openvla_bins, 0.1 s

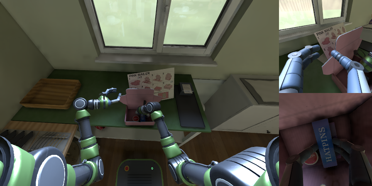R 28 185 890, 3 44 90, 99 11 -9, 36, tips 0 -27 145, 12 25 146, -12 28 147. L -160 -1 739, 57 -50 65, 78 58 -24, 29, tips 0 24 145, 12 -23 147, -12 -23 147. Base. Head 0 52. Camera 855, 0 -61 -79

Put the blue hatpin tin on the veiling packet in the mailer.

128 128 127 128 128 128 45 128 126 129 128 130 129 128 131 130 134 127 132 128 135 136 61 128 128 128 128 128 128 128 128 128 128 128 128 128 128
